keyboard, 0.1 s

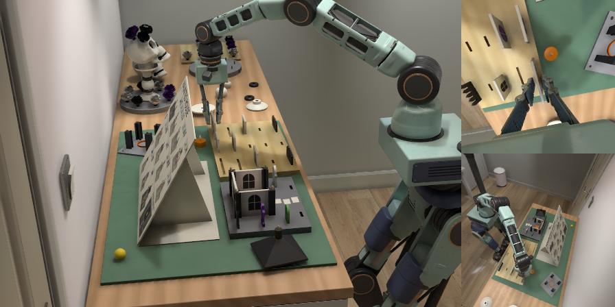R -87 837 2011, -1 100 1, -99 -1 -14, 20. Base. Camera 918, -2 43 90, 100 4 0

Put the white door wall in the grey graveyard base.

> x19
